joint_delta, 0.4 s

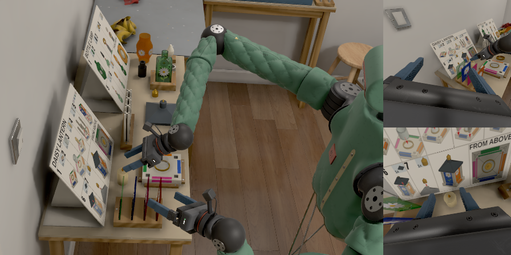R joints 98 41 -105 118 -146 74 93, 828 -108 862, 82 -2 -58, -3 -100 0, 59. L joints 28 29 2 131 -118 67 -29, 716 231 1038, 74 -67 -11, -64 -63 -43, 110. Torso joints 490. Camera 801 1238 2115, -10 -77 -63, -99 6 9

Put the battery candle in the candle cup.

R483497498488483492503500
